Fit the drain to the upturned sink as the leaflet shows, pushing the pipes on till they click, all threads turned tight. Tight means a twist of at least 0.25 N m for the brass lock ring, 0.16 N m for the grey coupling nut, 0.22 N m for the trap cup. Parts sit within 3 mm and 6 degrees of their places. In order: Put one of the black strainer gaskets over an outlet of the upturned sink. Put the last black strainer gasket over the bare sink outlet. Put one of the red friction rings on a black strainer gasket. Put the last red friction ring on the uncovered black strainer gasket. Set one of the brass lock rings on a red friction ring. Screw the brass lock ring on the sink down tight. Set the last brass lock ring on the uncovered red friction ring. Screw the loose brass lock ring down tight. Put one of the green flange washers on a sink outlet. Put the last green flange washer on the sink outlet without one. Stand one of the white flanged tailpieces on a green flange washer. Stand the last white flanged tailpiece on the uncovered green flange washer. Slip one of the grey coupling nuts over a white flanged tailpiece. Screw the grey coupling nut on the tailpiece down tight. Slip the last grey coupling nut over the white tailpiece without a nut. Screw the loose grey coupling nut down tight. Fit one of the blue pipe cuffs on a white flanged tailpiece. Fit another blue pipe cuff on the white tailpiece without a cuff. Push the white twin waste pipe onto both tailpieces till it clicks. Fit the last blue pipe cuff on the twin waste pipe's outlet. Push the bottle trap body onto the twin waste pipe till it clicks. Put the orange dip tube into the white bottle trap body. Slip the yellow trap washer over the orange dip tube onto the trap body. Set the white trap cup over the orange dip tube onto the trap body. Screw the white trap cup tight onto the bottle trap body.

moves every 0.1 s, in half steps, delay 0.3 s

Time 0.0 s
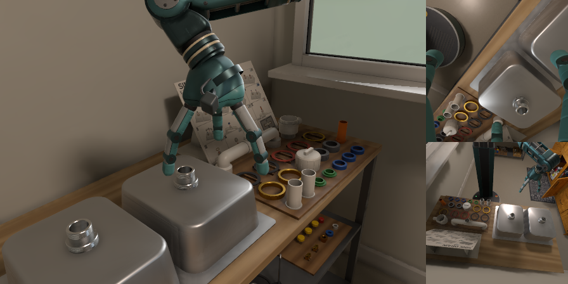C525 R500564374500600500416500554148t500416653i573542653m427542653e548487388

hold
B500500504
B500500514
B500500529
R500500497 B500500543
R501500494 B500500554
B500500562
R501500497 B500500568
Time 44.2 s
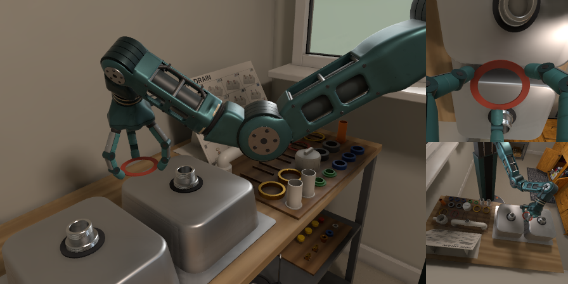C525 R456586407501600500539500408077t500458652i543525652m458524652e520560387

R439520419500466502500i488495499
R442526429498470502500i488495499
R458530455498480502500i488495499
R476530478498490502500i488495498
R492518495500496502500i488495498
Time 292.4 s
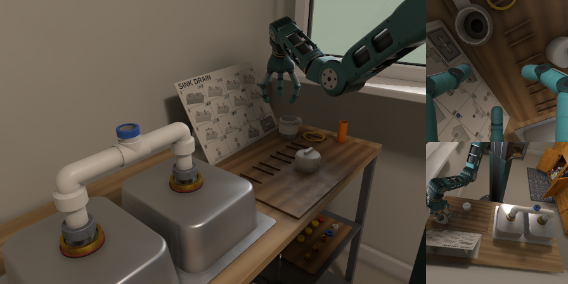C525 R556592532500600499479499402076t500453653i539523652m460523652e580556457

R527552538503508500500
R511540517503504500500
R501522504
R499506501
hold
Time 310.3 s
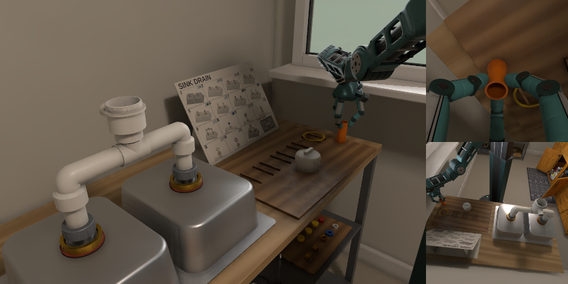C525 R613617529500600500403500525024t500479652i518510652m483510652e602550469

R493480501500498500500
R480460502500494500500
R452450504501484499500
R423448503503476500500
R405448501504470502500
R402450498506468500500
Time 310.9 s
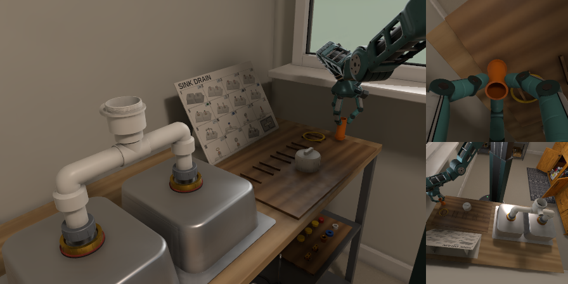C525 R611613530500600500403500523024t500479652i518510652m483510652e601551468

R403452496508468500500
R401452491513468502500
R403452481514468503500
R405452474514468503500
R406452470514468503500
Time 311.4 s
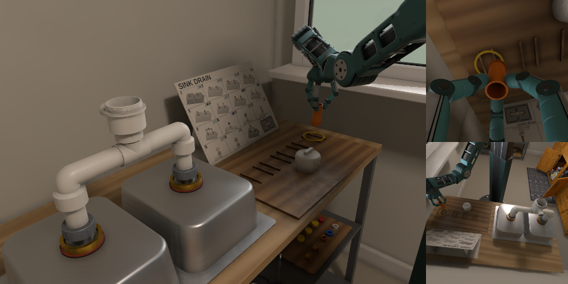C525 R586599530499600506400500496024t500479652i518510652m483510652e589553464

R409452465515466505500
R414454458515466505500
R415452454515466505500
R418452448514466503500
R421452442511466503500
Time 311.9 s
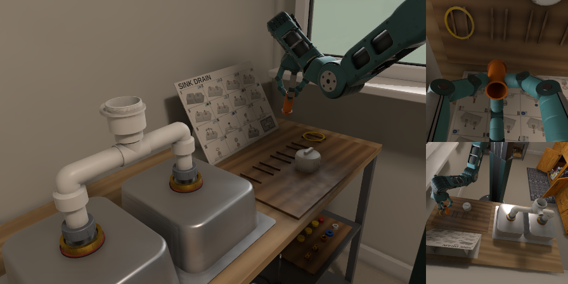C525 R560585523493598519406500465024t500479652i518510652m483510652e578557455

R426454435511468503500i480487488m519488489
R427454431513466505500i480487488
R430454429510466505500i480487488
R436454426510466505500i480487488
R439456423508466503500t500517492i480487488
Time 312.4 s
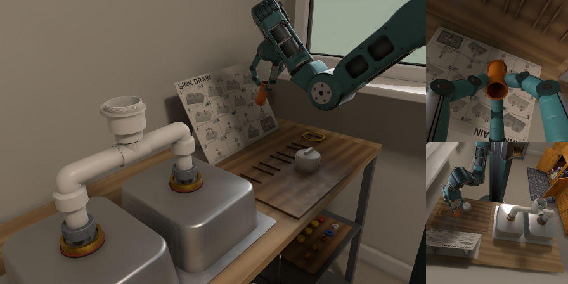C525 R537572508482594528422504437024t500479652i518510652m483510652e569560444

R439458420507466502500i480487488
R442458418507464502500i480487488m519488489
R444458418507464502500i480486488m519488489
R446458416507466502500i480486488m519488489
R446458413507466502500i480486488m519488489
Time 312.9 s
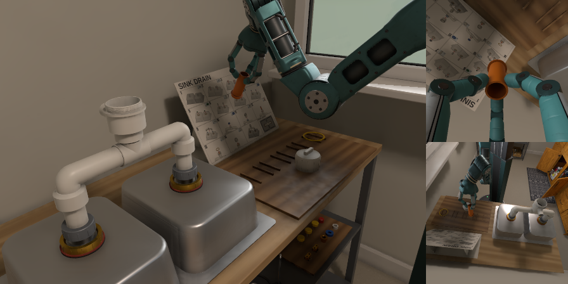C525 R519560487470591529446509416024t500479652i518510652m483510652e561560434

R449458414506464500500i480486488m519488489
R449460414506464500500i480486488m519488489
R449462414504466499500i480486488m519488489
R449460414504466499500i480486488m519488489
R446460413506466497500i480486488m519488489
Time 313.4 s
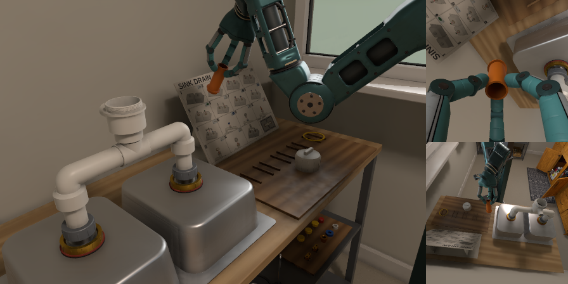C525 R504548463461589523477515404024t500479652i518510652m483510652e551557422

R446462413504466496500i480486488m519488489
R446462413503466494500i480486488m519488489
R445462415502466493500i480486488m519488489
R440464416500466486500i480486487m519488489
R436464417501468475500i480486487m519488489
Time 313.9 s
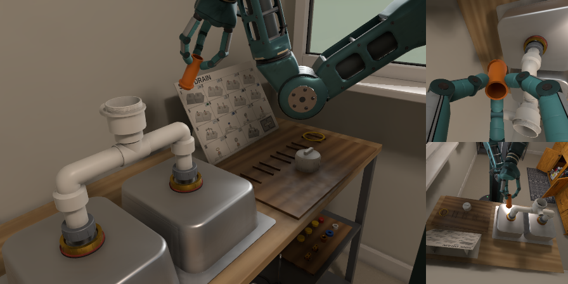C525 R489537439457589514510520403024t500479652i518510652m483510652e542550410

R433466417500468467500i480486487m519488489
R430468420500470467500i480486488m519488489
R434476433499474470500i480486488m519488489
R441482443501478475500t500517491i480486488m519488489
R450492453499482479500i480486488m519488489
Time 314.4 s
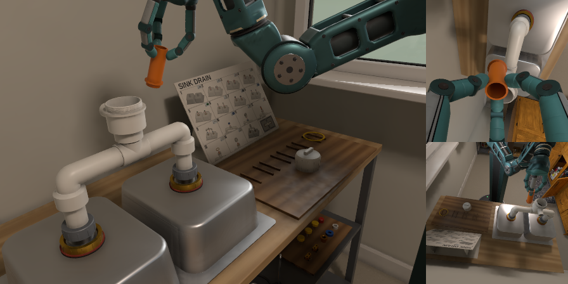C525 R472527415473596503543515411024t500479652i517510652m483510652e530531399

R466508469499488482500i480486488m519488489
R479516487499494487500i480486488m519488489
R492512497i480486488m519488489
R499504501499500499500i480486488m519488489
Ri480486488m519488489
